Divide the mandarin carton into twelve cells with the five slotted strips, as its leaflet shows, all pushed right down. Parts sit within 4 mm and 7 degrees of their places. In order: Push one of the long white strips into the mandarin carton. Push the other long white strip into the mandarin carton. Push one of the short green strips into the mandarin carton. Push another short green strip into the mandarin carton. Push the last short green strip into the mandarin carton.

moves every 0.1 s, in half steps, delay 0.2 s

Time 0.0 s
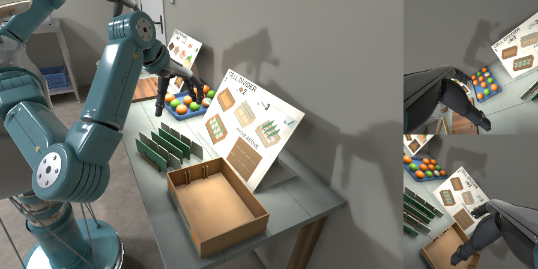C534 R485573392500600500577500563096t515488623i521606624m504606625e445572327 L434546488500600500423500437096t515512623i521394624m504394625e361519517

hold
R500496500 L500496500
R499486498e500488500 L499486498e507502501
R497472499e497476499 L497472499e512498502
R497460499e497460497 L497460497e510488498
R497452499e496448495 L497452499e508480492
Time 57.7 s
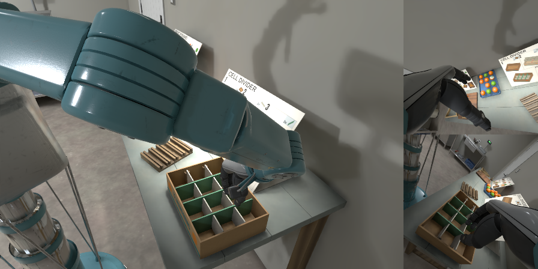C534 R519610350500600500461500592024t516527624i521566626m504566625e485519299 L438505461500600500442500419096t515512623i521394624m504394625e367495466

done
